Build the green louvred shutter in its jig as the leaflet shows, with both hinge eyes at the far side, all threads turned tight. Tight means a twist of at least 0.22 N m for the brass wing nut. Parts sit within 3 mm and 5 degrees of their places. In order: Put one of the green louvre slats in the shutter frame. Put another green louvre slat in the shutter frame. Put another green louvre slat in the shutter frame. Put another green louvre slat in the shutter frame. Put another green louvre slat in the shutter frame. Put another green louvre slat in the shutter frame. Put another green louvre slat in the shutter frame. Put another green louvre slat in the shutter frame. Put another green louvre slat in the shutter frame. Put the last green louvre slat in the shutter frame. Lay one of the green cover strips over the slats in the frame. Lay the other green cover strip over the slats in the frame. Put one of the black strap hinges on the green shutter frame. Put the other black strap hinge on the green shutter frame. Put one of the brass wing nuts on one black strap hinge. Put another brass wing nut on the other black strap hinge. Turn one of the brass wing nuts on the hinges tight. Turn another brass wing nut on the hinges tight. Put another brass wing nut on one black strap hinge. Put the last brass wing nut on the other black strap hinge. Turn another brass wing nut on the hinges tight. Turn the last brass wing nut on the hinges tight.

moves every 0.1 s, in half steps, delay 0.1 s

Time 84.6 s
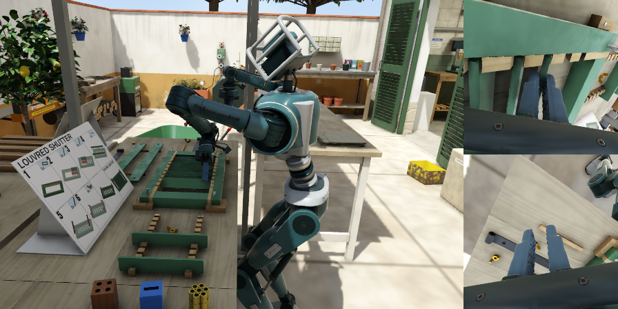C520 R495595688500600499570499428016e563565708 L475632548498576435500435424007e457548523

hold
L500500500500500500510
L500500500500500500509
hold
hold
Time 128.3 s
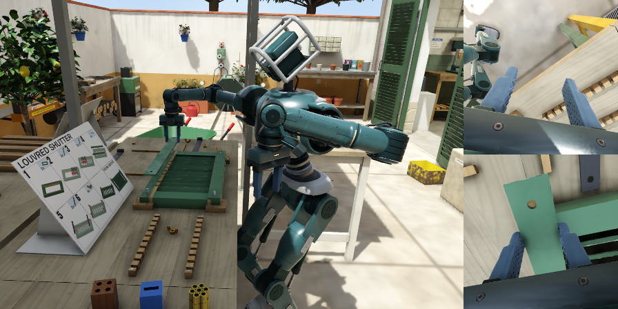C520 R428618626501600497600499498044e473570687 L523596453500600499421499438058e597559451

R466504452
R482502477
R493500493
R498500499
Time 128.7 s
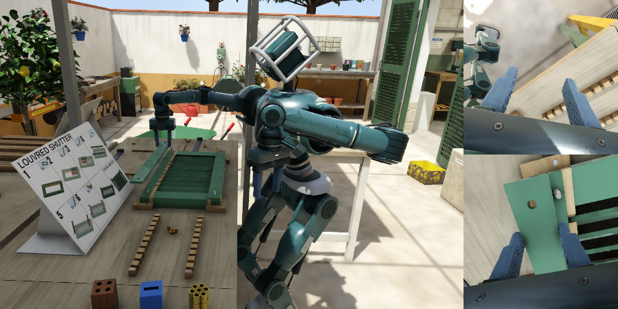C520 R421619614501600497600499499044e463570678 L523596453500600499421500438058e597559451

hold
hold
R507502500
R515504498497498501500
R527506498
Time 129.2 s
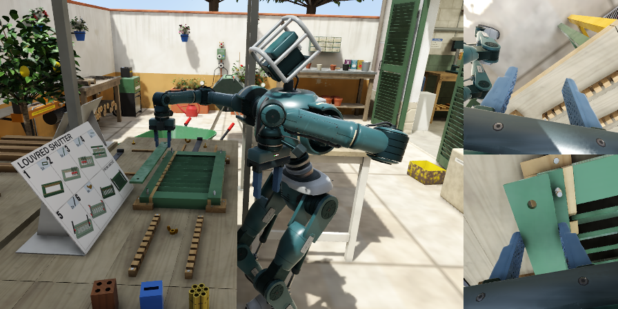C520 R421619614501600497600499499044e464571678 L523596453500600500421500438058e597559451

R534508498498498499500
R531512496498498499500
R523514498498498499500
R512514500
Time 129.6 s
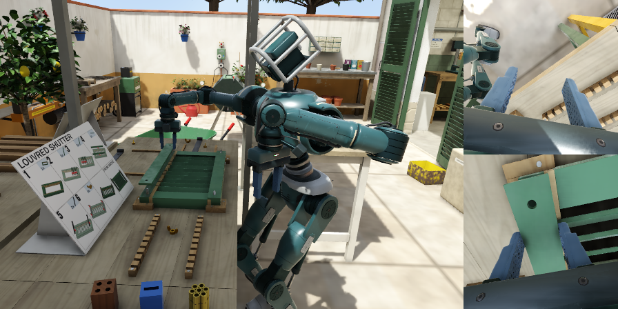C520 R428621614500600496600500500044e466571680 L523596453500600500421500438058e597559451

R503514499
hold
R498504499
hold
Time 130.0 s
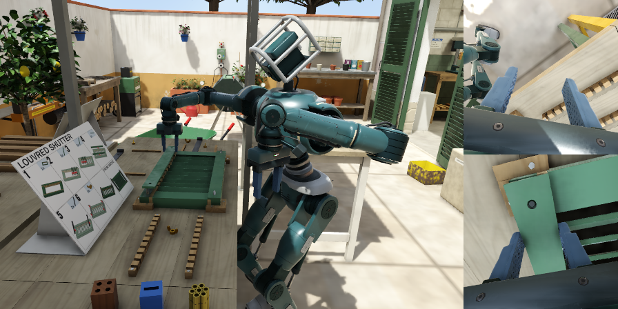C520 R429624614501600496600499501044e466571681 L523596453500600500421500438058e597559451

hold
hold
R500500500500500500500
R500500500502500501500
R500502500503500499500
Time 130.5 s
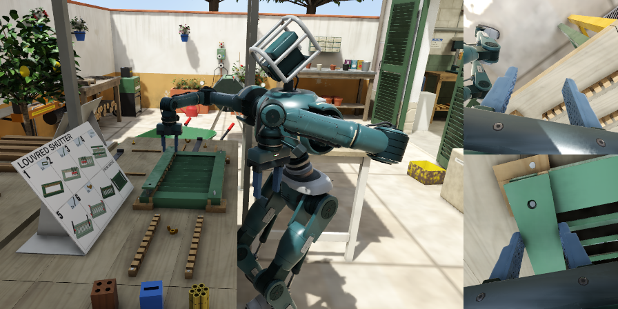C520 R429624614501600496600499501044e466571681 L523596453500600500421500438058e597559451

R501502498503500499500
R501502498
R500502500502502501500
hold
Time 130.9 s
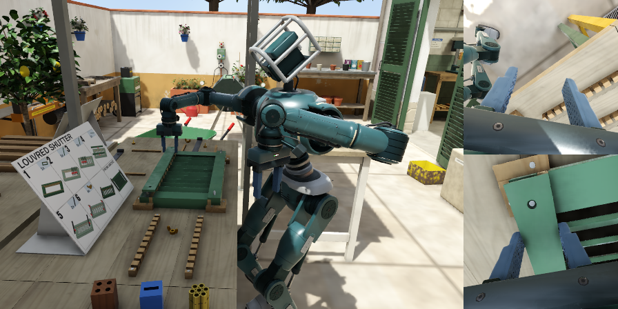C520 R429625613501600498600499501044e466572680 L523596453500600500421500438058e597559451

R499502502503502499500
R499502502503504499500
hold
R499502502504504500500
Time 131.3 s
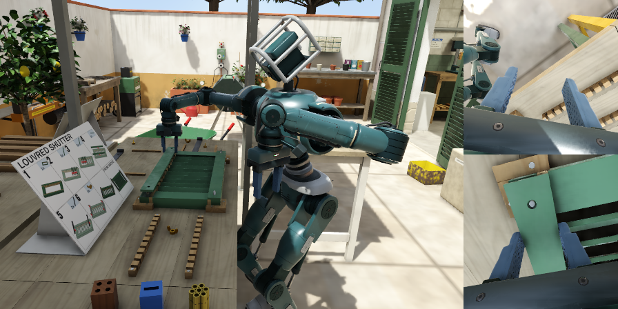C520 R429625613501600498600499500044e466572680 L523596453500600500421500438058e597559451

hold
hold
R499500497
R501502498
